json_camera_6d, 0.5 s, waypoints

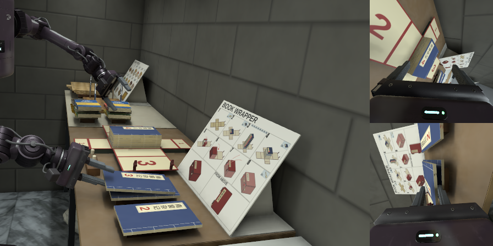R -217 147 950, 85 36 39, -43 90 11, 32. L -274 -104 1471, 64 73 -25, 58 -67 -46, 110. Base. Camera 457, 11 -97 -24
{"right": {"position": [-0.217, 0.147, 0.950], "rotation": [0.307, 0.261, -0.915, -0.431, 0.895, 0.110], "gripper": 0.032}, "left": {"position": [-0.274, -0.104, 1.471], "rotation": [0.499, -0.148, 0.854, 0.584, -0.671, -0.458], "gripper": 0.110}, "base": [0.000, 0.000, 0.000]}

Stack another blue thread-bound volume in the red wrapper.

{"right": {"position": [-0.214, 0.130, 0.945], "rotation": [0.306, 0.261, -0.916, -0.351, 0.925, 0.147], "gripper": 0.022}, "left": {"position": [-0.274, -0.104, 1.471], "rotation": [0.499, -0.149, 0.854, 0.584, -0.670, -0.458], "gripper": 0.110}, "base": [0.000, 0.000, 0.000]}
